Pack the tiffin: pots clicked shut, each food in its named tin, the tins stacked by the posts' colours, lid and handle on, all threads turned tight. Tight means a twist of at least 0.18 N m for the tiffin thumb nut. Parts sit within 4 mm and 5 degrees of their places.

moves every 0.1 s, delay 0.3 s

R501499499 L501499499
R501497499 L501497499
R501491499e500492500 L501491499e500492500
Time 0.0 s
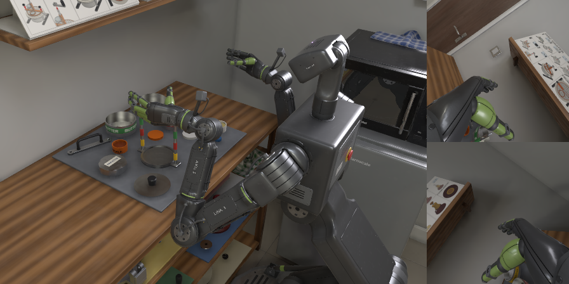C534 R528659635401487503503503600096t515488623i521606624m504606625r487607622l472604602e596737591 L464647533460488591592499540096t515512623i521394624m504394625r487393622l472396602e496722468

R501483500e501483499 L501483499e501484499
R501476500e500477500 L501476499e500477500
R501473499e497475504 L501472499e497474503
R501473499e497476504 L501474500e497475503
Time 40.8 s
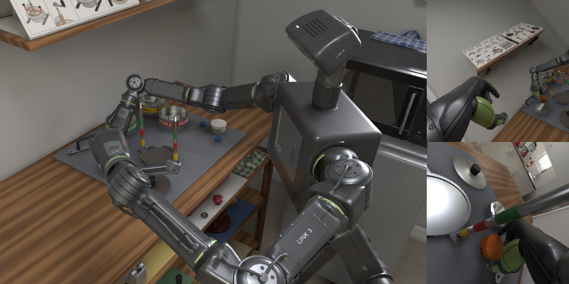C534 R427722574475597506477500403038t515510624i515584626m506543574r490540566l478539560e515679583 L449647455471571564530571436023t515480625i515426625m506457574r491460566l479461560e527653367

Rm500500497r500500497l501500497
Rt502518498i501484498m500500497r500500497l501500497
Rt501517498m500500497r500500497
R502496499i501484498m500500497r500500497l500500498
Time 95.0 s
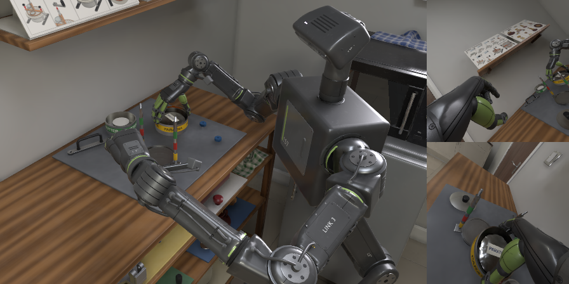C534 R475700579498600498417497444096t515482620i521609623m504611624r487608622l472601604e556696598 L457647455466571562534571438023t515480625i515426625m506457574r491460566l479461560e541654373

hold
R501498500
R501498499
hold
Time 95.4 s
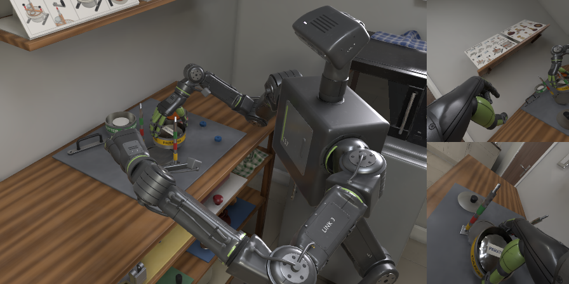C534 R474708575498600498420497440096t515482620i521609623m504611624r487608622l472601604e557698596 L457647456466571562534571438023t515480625i515426625m506457574r491460566l479461560e541654373

R501497499500500501500
R499498496
R495500488
R490501480
R486502475
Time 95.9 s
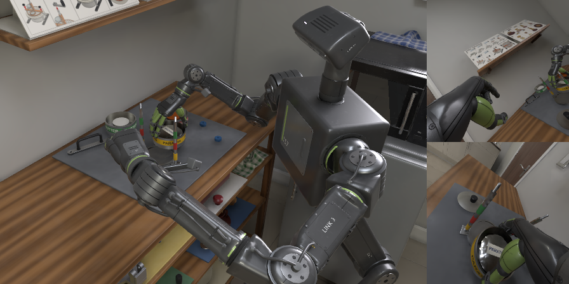C534 R474708575497600497420496440096t515482620i521609623m504611624r487608622l472601604e557698596 L457647455466571562534571438023t515480625i515426625m506457574r491460566l479461560e541654373

R486502475
R488502479
R493500485
R498499493
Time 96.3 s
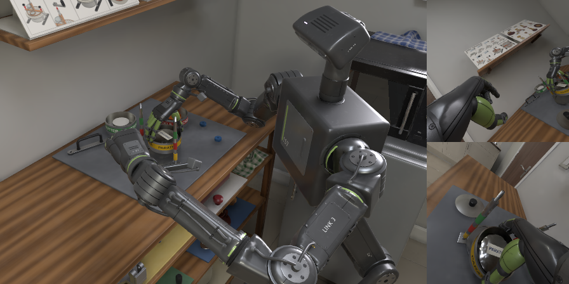C534 R469709566497600497420496440096t515482620i521609623m504611624r487608622l472601604e551699594 L457647455466571562534571438023t515480625i515426625m506457574r491460566l479461560e541654373

R501498498
hold
hold
R501502501499500500500
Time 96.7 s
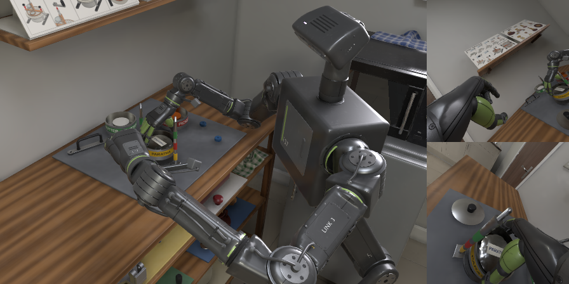C534 R466710562497600497420496440096t515482620i521609623m504611624r487608622l472601604e549699593 L457647455466571562534571438023t515480625i515426625m506457574r491460566l479461560e542654373

R501507502t498510502r501492502
R502507501499500500500
R502505500
R501504500
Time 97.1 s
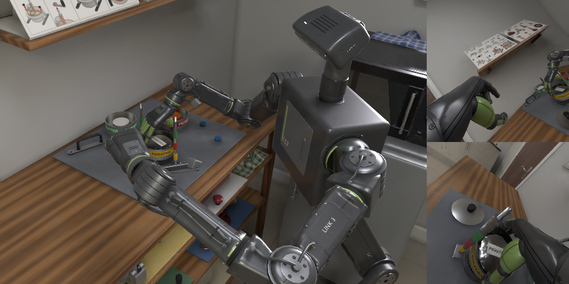C534 R466712562497600496420496440096t515482620i521609623m504611624r487608622l472601604e550700593 L457647455466571562534571438023t515480625i515426625m506457574r491460566l479461560e542654373

R501504499
R501502499
R501500499t499508502i499495502m501494501r501494502
Rt499502501i500498501m500498501r500498501
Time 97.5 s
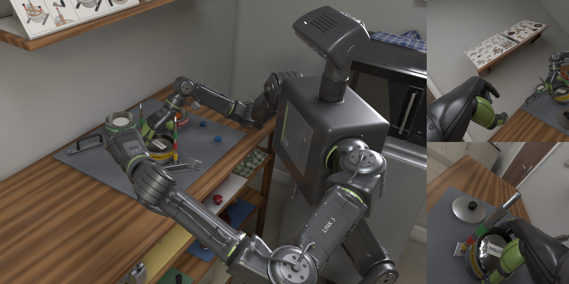C534 R466715562497600496420495440096t516482620i521609623m504611624r487608622l472601604e551701592 L457647455466571562534571438023t515480625i515426625m506457574r491460566l479461560e542654373

Rt500499499i500501499m500501499r500501499l500501499
Rt499497498i500502498m500503498r500503498l500503498
Rt499495497i500507496m500505497r500504497l500506496
Rt500489493i500513491m500511492r501513491l500511493
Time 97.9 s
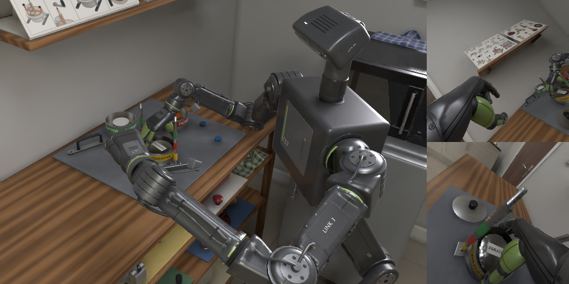C534 R466716562497600496420495440096t517481620i521611622m504612624r487609621l472601604e551701592 L457647455466571562534571438023t515480625i515426625m506457574r491460566l479461560e541654373

Rt499492495i500509493m500508493r501511493l500511492
Rt497496497r501508494l500509493
Rt499501499i500500499r500503498l500505495
Rt500501500l500504496
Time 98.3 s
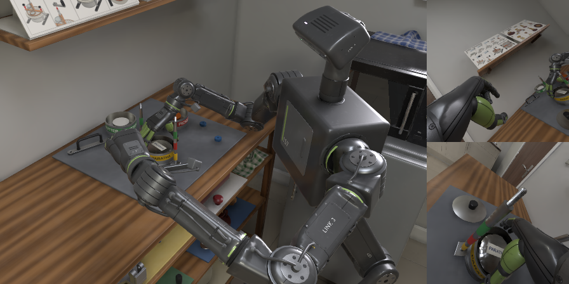C534 R466716562497600496420495440096t516473615i521620616m504620618r487617616l472610598e551701592 L457647455466571562534571438023t515480625i515426625m506457574r491460566l479461560e541654373

hold
hold
R501493500
R501487500
